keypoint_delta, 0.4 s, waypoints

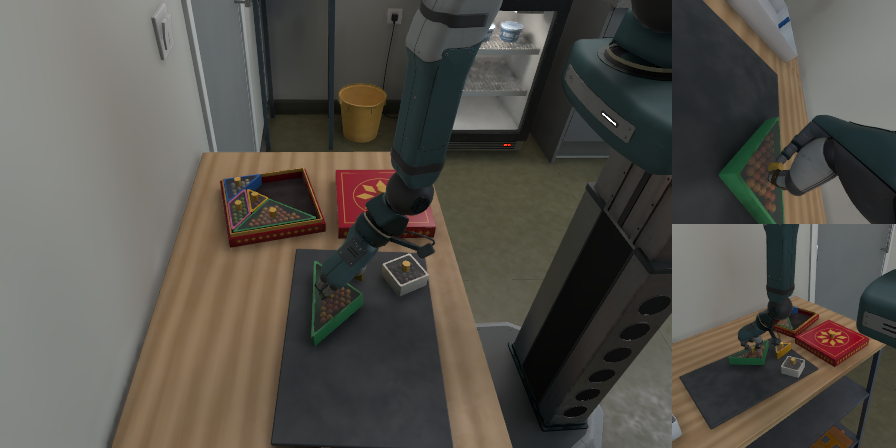R 1 667 557, -27 93 25, -69 0 -72, 3, tips 15 34 124, 16 59 126, 6 44 63. Base. Camera 1564, 1 67 74, 100 -2 0

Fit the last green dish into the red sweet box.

R486493507536513466537512479t501508498i502491497m500500500 B500500500
